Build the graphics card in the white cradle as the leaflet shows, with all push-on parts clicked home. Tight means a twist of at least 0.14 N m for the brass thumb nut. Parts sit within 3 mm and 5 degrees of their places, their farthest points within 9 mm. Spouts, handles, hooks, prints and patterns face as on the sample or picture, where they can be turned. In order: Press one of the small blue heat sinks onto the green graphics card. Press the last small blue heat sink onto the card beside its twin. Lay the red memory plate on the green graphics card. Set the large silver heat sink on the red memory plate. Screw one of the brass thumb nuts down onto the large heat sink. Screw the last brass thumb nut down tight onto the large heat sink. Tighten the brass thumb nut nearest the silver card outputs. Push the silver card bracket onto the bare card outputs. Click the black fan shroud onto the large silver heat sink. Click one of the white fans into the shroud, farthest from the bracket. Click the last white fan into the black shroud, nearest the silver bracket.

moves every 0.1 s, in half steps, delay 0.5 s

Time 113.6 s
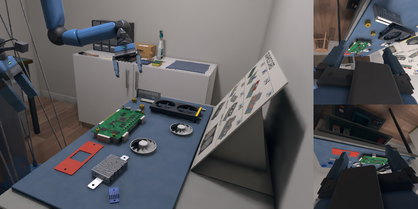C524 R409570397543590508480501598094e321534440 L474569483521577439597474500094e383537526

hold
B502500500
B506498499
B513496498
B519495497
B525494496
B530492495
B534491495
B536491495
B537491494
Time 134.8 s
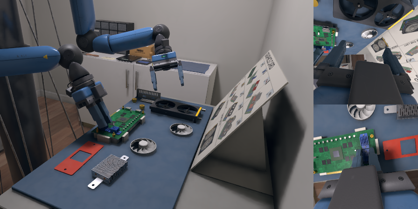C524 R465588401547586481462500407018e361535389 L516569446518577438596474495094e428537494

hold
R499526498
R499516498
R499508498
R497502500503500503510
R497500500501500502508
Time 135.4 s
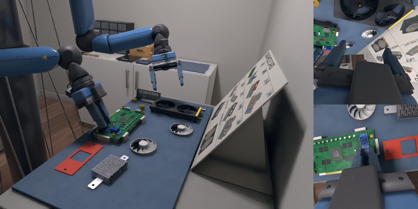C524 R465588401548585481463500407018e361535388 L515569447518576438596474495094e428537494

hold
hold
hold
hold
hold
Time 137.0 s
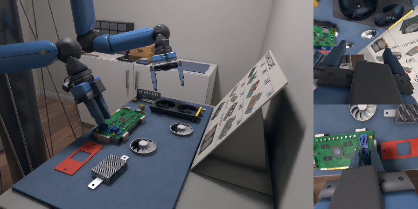C524 R464583400545588485471499404026e360535390 L516569446518577438596474495094e428537494

R492502478501462507500
R492504478499462506500
R492504478501462504500
R489504478503464503500
R489504478501464502500
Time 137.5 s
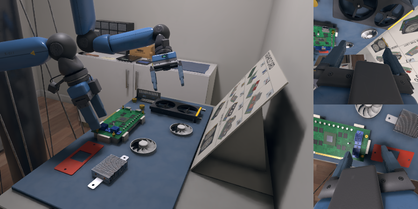C524 R461582394539592498504496400074e359535395 L516569446518577438596474495094e428537494

R491506479501462502500
R492506478503462500500
R491506476504462499500
R489506478504462499500
R492506478505462496500
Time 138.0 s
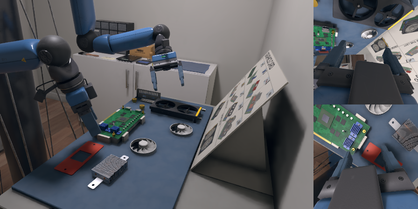C524 R459583388533594513539499408074e362536400 L516569446518577438596474495094e428537494

R491508479505462496500
R491506479505464496500
R491508479506466495500
R492510481506470495500
R493510485506476495500
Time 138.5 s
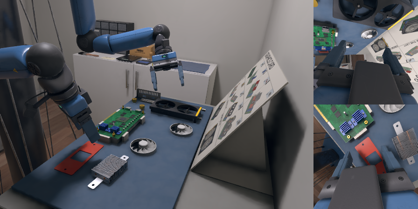C524 R456584382526593527570502428074e369537401 L516569446518577438596474495094e428537494

R497510490503484495500
R498510494500490497500
R497508497
R500506500
hold
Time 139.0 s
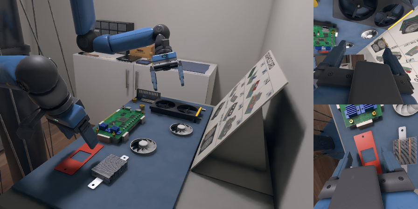C524 R454587376519590540589501455074e377538398 L516569446518577438596474495094e428537494

hold
hold
R500508500
R500520500
R500528500
